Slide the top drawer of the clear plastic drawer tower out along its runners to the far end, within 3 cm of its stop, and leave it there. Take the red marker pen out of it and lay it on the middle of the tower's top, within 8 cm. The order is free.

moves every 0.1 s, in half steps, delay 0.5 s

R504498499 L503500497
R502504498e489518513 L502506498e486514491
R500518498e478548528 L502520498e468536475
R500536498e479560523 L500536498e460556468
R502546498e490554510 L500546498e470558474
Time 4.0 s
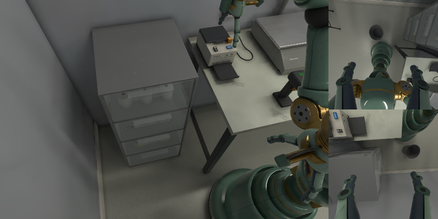C557 R545589371500600500524500403083t500451596i500549597e603572371 L551580276500600500476500597083t500550596i500451597e601565248

R503548497e497548505 L503548497e483550481
R506544499e498544500 L506544499e491544488
R506534501e497538495 L506534499e493542497
R506516499e496528491 L508518498e495532505
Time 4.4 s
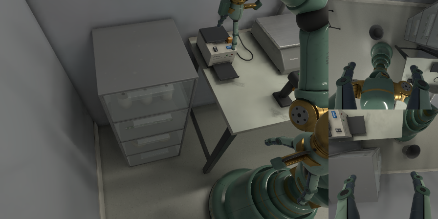C557 R545595371500600500524500403083t500450596i500549597e600580376 L550587276500600500476500597083t500550596i500451597e596572243

R506502499
hold
L504498499
hold
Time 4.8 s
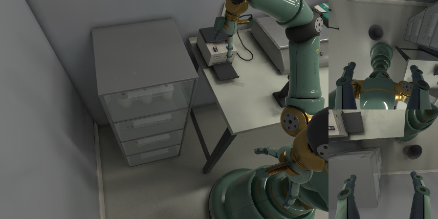C557 R545603371500600500524500403083t500450596i500549597e601590376 L551595275500600500476500597083t500550596i500451597e594582240

hold
hold
hold
hold
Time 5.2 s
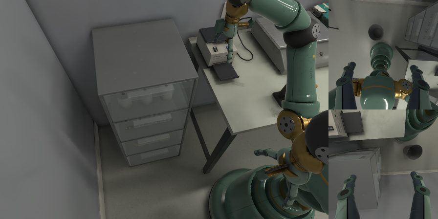C557 R545604371500600500524500403083t500450596i500549597e601591375 L551595276500600500476500597083t500550596i500451597e594584241

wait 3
R497502495502492502500t500505500i500495500 L504500491
R488504490505484503500 L508500482
R480506484509476504500t500505500i500496500 L510500473
R475510481512470506500t500508502i500487503 L511498467
R471510480512466508500t500501500i500499500 L513498458
R471510480512466508500t500508501i500486501 L515500456
R471512480512466506500t500497499i500504499 L514500454
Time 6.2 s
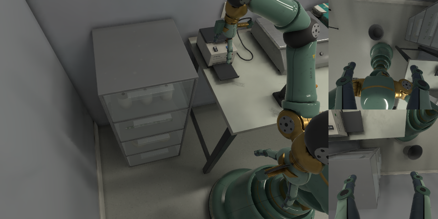C557 R544604370499600502530502405079t500454597i500545597e600591375 L552596274500600500476500597083t500550596i500451597e595584239

R471512482512466506500i500506498 L514498454
R471512482512466508500 L515498458e519500473
R471514482512466508500 L514498462e520498479
R472520484512468510500 L510500471e513500483
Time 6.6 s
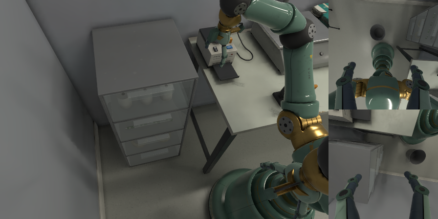C557 R537607366493599510552512415067t500460598i500538598e596591374 L554596265500600500476500597083t500550596i500451597e597584232

R472524486515468511500 L508500480e506500488
R473528490515468511500 L506500488
R472534492513470513500
R472538494514470515500
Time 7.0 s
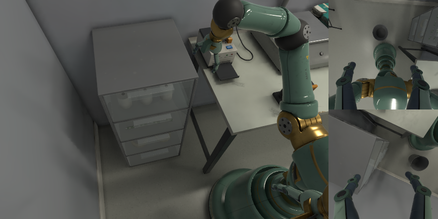C557 R531610363486598515569520431075t500457597i500542597e592592373 L556596257500600500476500597083t500550596i500451597e601584225

R472542496516470515500
R473548498516472517500
R473552500514472517500e496524519
R474554504515472519500
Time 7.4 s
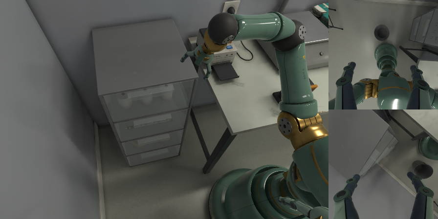C557 R522617361472594521582534455076t500456597i500543597e590594375 L557596254500600500476500597083t500550596i500451597e603584223

R475558506515474521500
R476568510514476524500
R477576515514478526500
R479578517514480526500
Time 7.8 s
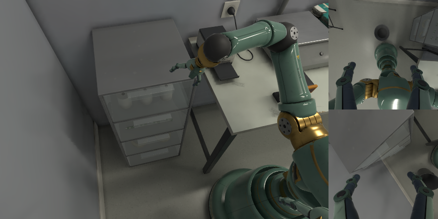C557 R515627360456587524585549478076t500456597i500543597e590599380 L557596254500600500476500597083t500550596i500451597e603584223

R479576515514480526500
R482562512511482522500
R490544508507488515500
R497522505504494507500
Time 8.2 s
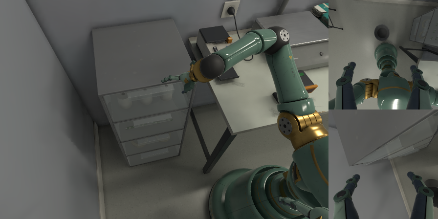C557 R510640362440577523578562498076t500456597i500543597e590610387 L557596254500600500476500597083t500550596i500451597e603584223

hold
hold
hold
hold
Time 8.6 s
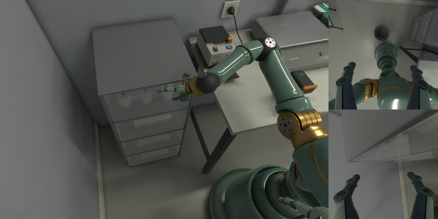C557 R505655366425563520566574514076t500456597i500543597e590623392 L557596254500600500476500597083t500550596i500451597e603584223

R504496501 L504498499
R506494501 L505498497
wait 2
L502498500
hold
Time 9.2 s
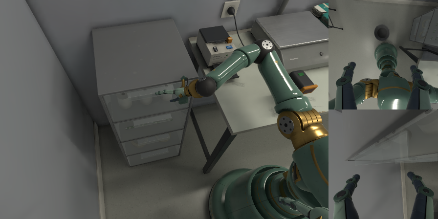C557 R504657366424562519565575516076t500456597i500543597e590623392 L557596254500600500476500597083t500550596i500451597e603584223

R501498504t500509500i500490500
R491498516498498500500t500512500i500487500
R485498526496494501500t500511499i500488500
R482500529496494499500t500506499i500488500
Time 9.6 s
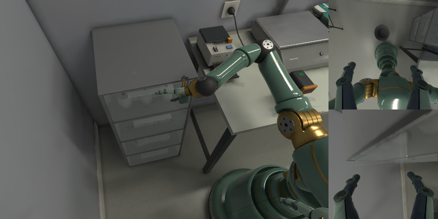C557 R505657366424562519565575516076t500456597i500543597e590623392 L557595254500600500476500597083t500550596i500451597e603584223

R483498526496496499500t500504500i500488500
R488498519496496499500t500503500i500488500
R490496519t500505500
R492498518t500507500i500487501
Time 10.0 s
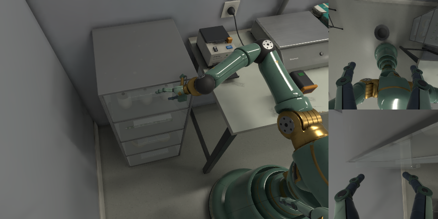C557 R502657370423562516564575516052t500468596i500531597e591623392 L557595254500600500476500597083t500550596i500451597e603584223

Rt500509500i500487501 L501500506
Rt500511500i500487501
R496498517t500505500 L501498506
Rt500505500i500499501
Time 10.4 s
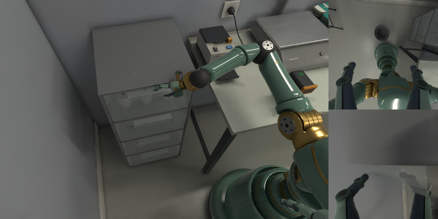C557 R500657372424563513565575514048t500473596i500533596e590624392 L557595253500600500476500597083t500550596i500451597e603584223

R496498511504494501500t500507498i500486500 L501498504
R500500498
R506500482t500506498
R512500460t500506498i500485500
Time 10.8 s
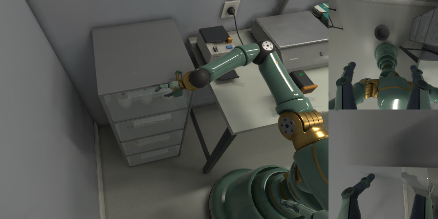C557 R500657372424563514565575513041t500482597i500534596e590624392 L557596253500600500476500597083t500550596i500451597e603584223

R518500436t500508498i500489499
R523498421t500507498i500490498
R525496412t500506499i500490498
R525498419t500494502i500497501
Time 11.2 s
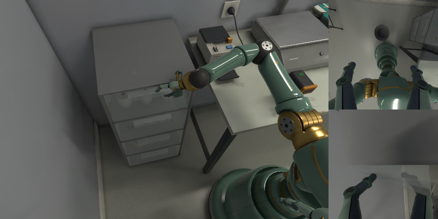C557 R500657371423563514564575514033t500484596i500528596e590624392 L557595254500600500476500597083t500550596i500451597e602584223

R515498456i500499502 L502498502
hold
Rt500498501
R502498500
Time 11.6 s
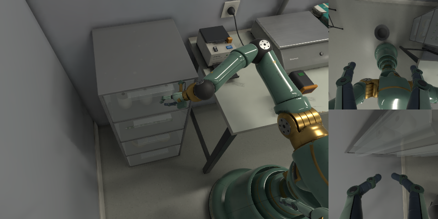C557 R504657352423563513564575516008t500494594i500513595e584619389 L557595253500600500476500597083t500550596i500451597e603584223

L502500498
hold
R504498501t500494500i500506500 L504498499
R509496512t500482500i500518500 L504498499
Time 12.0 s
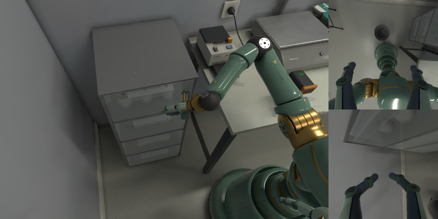C557 R505657349423563513564575516016t500486596i500514597e582615386 L557595254500600500476500597083t500550596i500451597e603584223

R514494527502502500500t500479500i500521500
R520494545504504499500
R525494556e543536529
R527494557504502501500e549504518
R527494557504504501500
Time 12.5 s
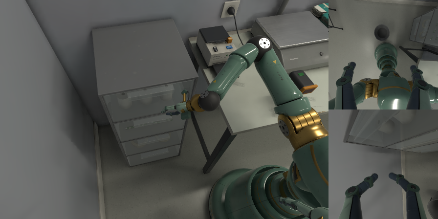C557 R505657349423563513564575516022t500483597i500516597e583616387 L557595254500600500476500597083t500550596i500451597e603584223

R519496555
R510496551502504500500
R500496545
R492498537
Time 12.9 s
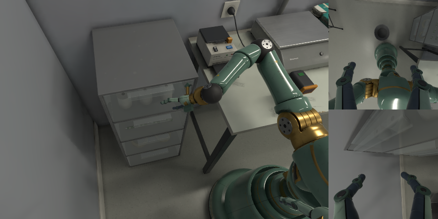C557 R509657359424563515565574516059t500465597i500535597e593621392 L557595254500600500476500597083t500550596i500451597e603584223

R489498525
R491498516
R495498507
hold
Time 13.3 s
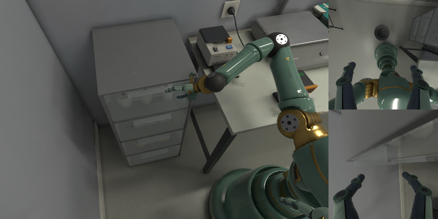C557 R512656371424563519565574516060t500464596i500535597e600615392 L557595254500600500476500597083t500550596i500451597e603584223

hold
R504496499
hold
Rt500507500i500495500
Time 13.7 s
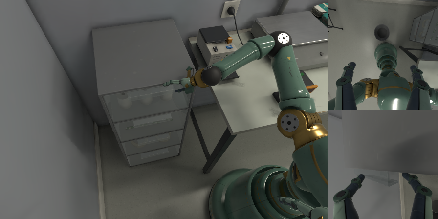C557 R510656377424563519565574516060t500464596i500535597e600615392 L557595254500600500476500597083t500550596i500451597e603584223

hold
Rt500505500i500495500
Rt500501500i500495500
Ri500495500
Rt500501500i500495500
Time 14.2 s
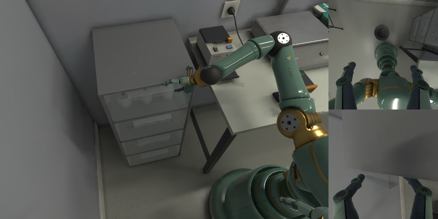C557 R510656377424563519565574516060t500465596i500535597e600615392 L557595254500600500476500597083t500550596i500451597e603584223

Rt500502500i500495500
Rt500503500i500495500
Rt500505500i500495500
Rt500505500i500495500
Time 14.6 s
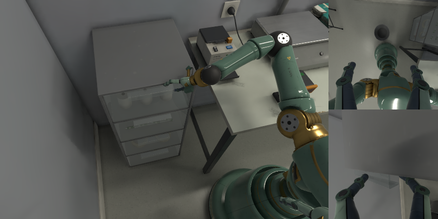C557 R510656377424563519565574516046t500470597i500527597e600615392 L557595254500600500476500597083t500550596i500451597e603584223

Rt500505500i500495500
Rt500505500i500495500
Rt500505500i500495500
Rt500505500i500495500
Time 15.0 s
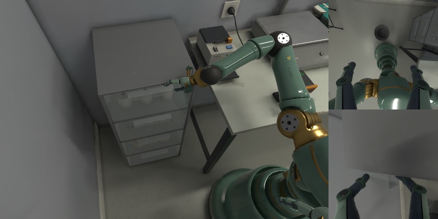C557 R510656377424563519565574516038t500474597i500523597e600615392 L557595254500600500476500597083t500550596i500451597e603584223

Rt500505500i500495500
Rt500505500i500495500
Rt500505500i500495500
Rt500505500i500495500
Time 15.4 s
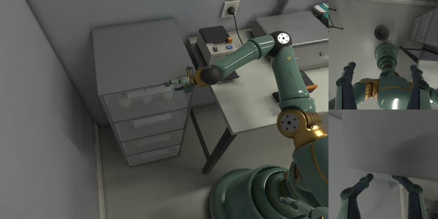C557 R510656377424563519565574516026t500480597i500517597e600615392 L557595254500600500476500597083t500550596i500451597e603584223

Rt500505500i500495500
Rt500506500
Rt500507497i500490495
Rt500507496
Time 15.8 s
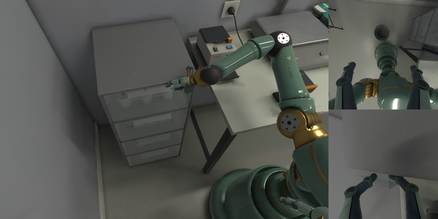C557 R510656377424563519565574516012t500487597i500511597e600615392 L557595254500600500476500597083t500550596i500451597e603584223

Rt500510496i500488495
Rt500511496i500488495
Ri500487494
Rt500512495i500486493
